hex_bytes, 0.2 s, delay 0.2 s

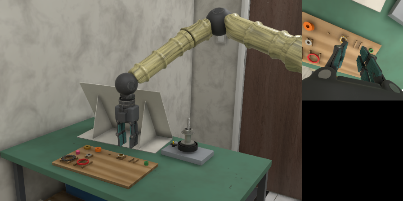R -90 517 1268, 1 100 -1, 91 -1 -42, 38. Base. Camera 614, 0 27 96, 100 0 0

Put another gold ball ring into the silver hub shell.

80B7AF83B800800800A9C800800800
